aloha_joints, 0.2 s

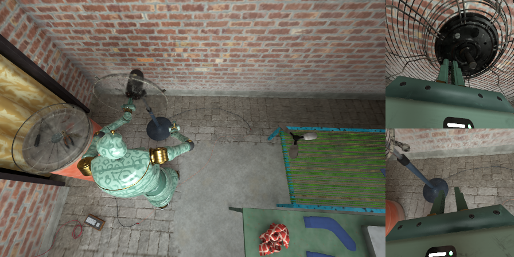R joints 29 43 -66 78 -3 -34 -91, 521 -307 732, 74 3 -67, 5 -100 1, 24. L joints 66 10 -90 53 -34 -47 -44, 735 59 995, 98 -18 0, -18 -98 1, 9. Torso joints 378. Base. Camera -274 -460 2359, 40 -2 -91, -14 -99 -4
[1.159, 0.183, -1.572, 0.922, -0.598, -0.825, -0.763, 0.08, 0.515, 0.753, -1.145, 1.363, -0.058, -0.593, -1.590, 0.22, 0.378, 0.000, 0.000, 0.000]

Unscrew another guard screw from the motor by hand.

[1.087, 0.184, -1.413, 0.934, -0.703, -0.768, -0.362, 0.00, 0.513, 0.753, -1.144, 1.365, -0.059, -0.595, -1.589, 0.22, 0.378, 0.000, 0.000, 0.000]
